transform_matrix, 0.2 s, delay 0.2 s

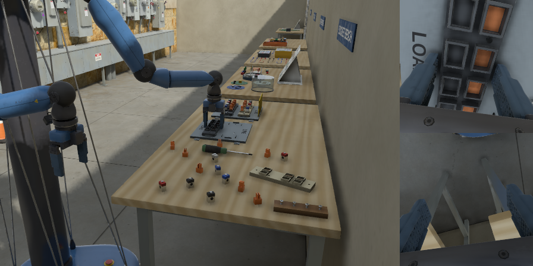R 261 -180 99, 0 0 -100, 0 100 0, 94. L 446 548 28, 0 0 -100, 99 15 0, 68. Base. Camera 1010 -916 564, -37 86 -34, 92 40 0
right matrix: -1.000 0.000 0.000 0.261 0.000 1.000 0.000 -0.180 0.000 0.000 -1.000 0.099; gripper: 0.094
left matrix: -0.153 0.988 0.003 0.446 0.988 0.153 -0.001 0.548 -0.002 0.003 -1.000 0.028; gripper: 0.068
base: 0.000 0.000 0.000

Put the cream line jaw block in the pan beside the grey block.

right matrix: -1.000 0.000 0.001 0.260 0.000 1.000 0.000 -0.180 -0.001 0.000 -1.000 0.099
left matrix: -0.153 0.988 0.004 0.446 0.988 0.153 -0.002 0.548 -0.003 0.003 -1.000 0.084
